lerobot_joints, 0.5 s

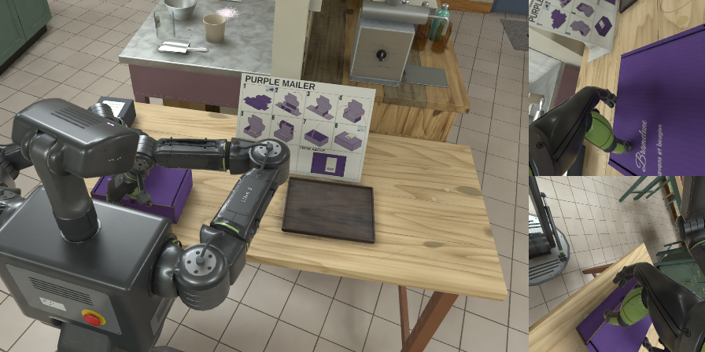R joints 94 10 -92 114 86 -63 -15, 313 93 116, 32 -13 -94, -41 88 -26, 55, tips 15 11 124, 24 81 125, 6 82 126, -10 40 66, -21 39 60. L joints 58 46 -54 108 60 -80 3, 499 185 81, 3 23 -97, -70 70 14, 79, tips 13 0 124, 23 -95 125, 6 -92 125, -9 -40 64, -22 -39 58. Torso joints 362. Base. Camera -393 -429 1051, 69 17 -70, 28 -96 5
{"right_j1.pos": 94.1, "right_j2.pos": 10.3, "right_j3.pos": -91.7, "right_j4.pos": 114.3, "right_j5.pos": 86.0, "right_j6.pos": -63.1, "right_j7.pos": -15.3, "right_grip.pos": 57, "right_thumb_x.pos": 14.5, "right_thumb_y.pos": 11.4, "right_thumb_z.pos": 124.1, "right_index_x.pos": 23.8, "right_index_y.pos": 81.5, "right_index_z.pos": 125.1, "right_middle_x.pos": 5.9, "right_middle_y.pos": 81.8, "right_middle_z.pos": 125.7, "right_ring_x.pos": -10.2, "right_ring_y.pos": 39.9, "right_ring_z.pos": 66.2, "right_little_x.pos": -21.4, "right_little_y.pos": 38.7, "right_little_z.pos": 59.7, "left_j1.pos": 58.1, "left_j2.pos": 45.9, "left_j3.pos": -53.8, "left_j4.pos": 108.2, "left_j5.pos": 60.3, "left_j6.pos": -79.6, "left_j7.pos": 2.8, "left_grip.pos": 82, "left_thumb_x.pos": 13.4, "left_thumb_y.pos": 0.5, "left_thumb_z.pos": 124.3, "left_index_x.pos": 22.8, "left_index_y.pos": -94.8, "left_index_z.pos": 125.4, "left_middle_x.pos": 6.4, "left_middle_y.pos": -92.5, "left_middle_z.pos": 125.4, "left_ring_x.pos": -9.5, "left_ring_y.pos": -40.4, "left_ring_z.pos": 64.3, "left_little_x.pos": -21.7, "left_little_y.pos": -38.9, "left_little_z.pos": 58.0, "t1.pos": 362.3, "forward.pos": 0.0, "left.pos": 0.0, "turn_left.pos": 0.0}

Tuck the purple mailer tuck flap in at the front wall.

{"right_j1.pos": 95.4, "right_j2.pos": 19.4, "right_j3.pos": -89.1, "right_j4.pos": 116.1, "right_j5.pos": 91.3, "right_j6.pos": -63.8, "right_j7.pos": -18.0, "right_grip.pos": 40, "right_thumb_x.pos": 15.8, "right_thumb_y.pos": 25.9, "right_thumb_z.pos": 123.1, "right_index_x.pos": 22.8, "right_index_y.pos": 73.7, "right_index_z.pos": 125.2, "right_middle_x.pos": 5.9, "right_middle_y.pos": 73.7, "right_middle_z.pos": 124.0, "right_ring_x.pos": -10.2, "right_ring_y.pos": 39.9, "right_ring_z.pos": 65.0, "right_little_x.pos": -21.5, "right_little_y.pos": 39.7, "right_little_z.pos": 58.5, "left_j1.pos": 62.1, "left_j2.pos": 45.1, "left_j3.pos": -51.7, "left_j4.pos": 107.5, "left_j5.pos": 60.9, "left_j6.pos": -82.2, "left_j7.pos": 5.1, "left_grip.pos": 17, "left_thumb_x.pos": 17.9, "left_thumb_y.pos": -47.2, "left_thumb_z.pos": 117.2, "left_index_x.pos": 22.3, "left_index_y.pos": -70.0, "left_index_z.pos": 125.1, "left_middle_x.pos": 5.4, "left_middle_y.pos": -70.1, "left_middle_z.pos": 122.4, "left_ring_x.pos": -10.5, "left_ring_y.pos": -40.4, "left_ring_z.pos": 61.3, "left_little_x.pos": -20.7, "left_little_y.pos": -39.9, "left_little_z.pos": 57.0, "t1.pos": 363.8, "forward.pos": 0.0, "left.pos": 0.0, "turn_left.pos": 0.0}
